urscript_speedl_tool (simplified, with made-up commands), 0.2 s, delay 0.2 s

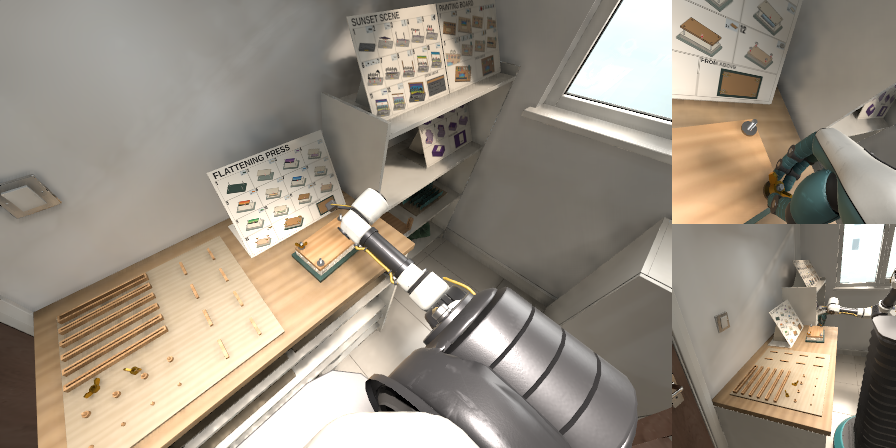R 81 631 584, 0 100 0, 10 0 100, 9, tips 16 32 124, 23 58 126, 6 55 125, -10 43 55, -22 42 51. Base. Head -40 46. Camera 707, 0 72 69, 100 0 0

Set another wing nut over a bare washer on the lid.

speedl(in_tool([0.000, 0.000, 0.000, 0.00, 0.00, 0.00]), a=5)
rq_move(156)
set_thumb([-0.005, -0.009, 0.000])
set_index([0.000, 0.026, 0.000])
set_middle([0.000, 0.046, 0.002])
set_ring([0.001, -0.008, 0.021])
set_little([-0.003, -0.005, 0.018])
set_base([0.000, 0.000, 0.00])
set_head([0.00, 0.00])
